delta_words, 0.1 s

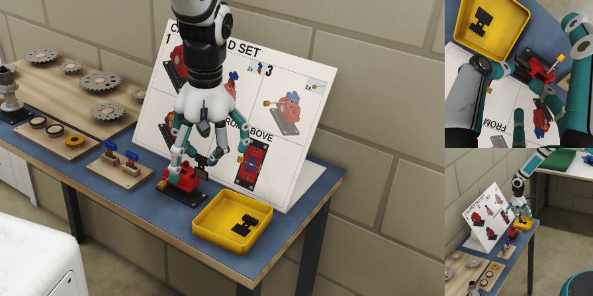R -19 524 741, 0 100 0, -59 0 80, 63, tips 0 -23 146, 82 -27 147, 13 18 146, -43 60 147, -71 -23 147. Base. Camera 662, 1 57 82, 100 -3 0

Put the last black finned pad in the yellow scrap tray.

R right 24 down 16 near 38 tipaway 0 close 15t500503499i501500500m498496498r500499500l500500500 B500500500
